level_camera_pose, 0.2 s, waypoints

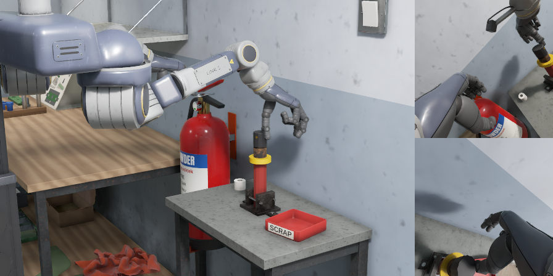R 185 414 1610, 0 100 -1, 97 0 25, 68, tips 8 4 123, 23 87 126, 6 87 126, -9 41 65, -21 39 59. L -80 338 1746, 26 94 22, -88 33 -35, 56, tips 15 -12 124, 21 -82 125, 4 -82 125, -12 -83 122, -27 -85 109. Base. Camera 620, 0 25 97, 100 2 0
R546604652500600499597500525068t500500500i500500500m500500500r500500500l500500500 L480585687526594522412533465056t500500500i500500500m500500500r500500500l500500500 B500500500

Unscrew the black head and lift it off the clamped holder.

R546603655500600499598500519062t506506501m499500500l499500499 L480584686526594522412533465056t499501500
